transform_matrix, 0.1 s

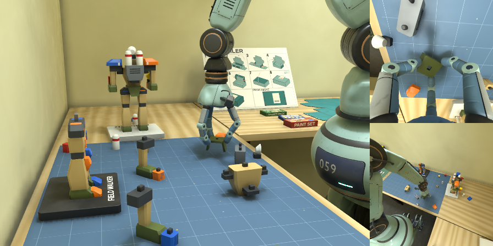R 267 -217 831, 0 0 -100, 75 -66 0, 47, tips 0 -31 146, 27 16 146, -28 16 146. Base. Camera 776 585 1099, -45 -86 -23, -89 46 0
matrix: 0.657 0.754 0.002 0.267 0.754 -0.657 0.000 -0.217 0.001 0.002 -1.000 0.831; gripper: 0.047; thumb: 0.000 -0.031 0.146; index: 0.027 0.016 0.146; middle: -0.028 0.016 0.146
base: 0.000 0.000 0.000

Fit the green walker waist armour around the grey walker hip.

matrix: 0.631 0.776 0.002 0.292 0.776 -0.631 0.000 -0.210 0.001 0.002 -1.000 0.862; gripper: 0.032; thumb: 0.000 -0.025 0.145; index: 0.019 0.011 0.144; middle: -0.019 0.012 0.144
